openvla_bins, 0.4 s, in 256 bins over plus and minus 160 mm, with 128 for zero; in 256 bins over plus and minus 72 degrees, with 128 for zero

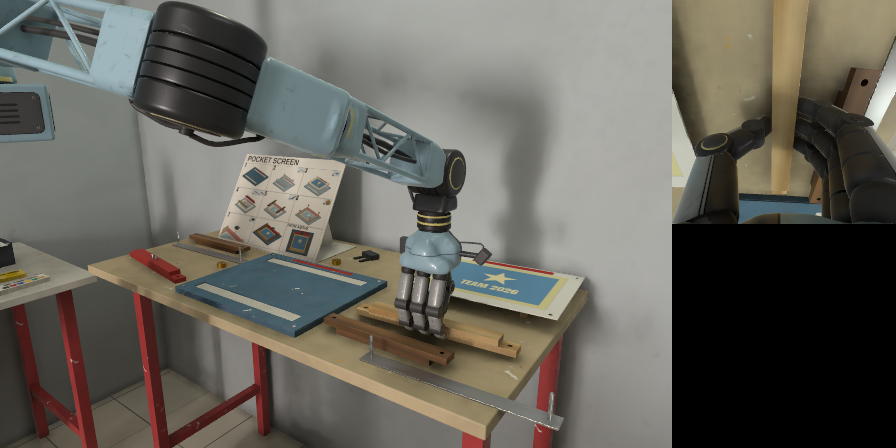R 178 179 909, 2 97 24, -58 20 -79, 24, tips 0 -25 175, 30 22 178, 0 22 178, -30 22 178. Camera 433, -2 -97 -25

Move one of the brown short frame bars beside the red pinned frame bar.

128 133 129 128 128 128 15 128 128 128 128 128 128 128 128 128 128 128 128
